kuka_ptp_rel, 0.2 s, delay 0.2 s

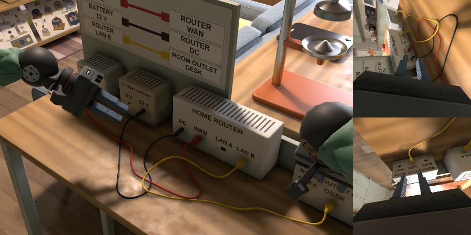R joints 128 57 -122 125 78 -68 70, 717 -263 158, 50 -1 -87, 1 100 -1, 30. L joints 83 76 -80 132 98 -33 81, 645 213 138, 42 -75 -50, -25 44 -86, 24. Torso joints 508. Base. Camera 89 -380 721, 64 49 -60, 62 -79 1

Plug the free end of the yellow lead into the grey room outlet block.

END
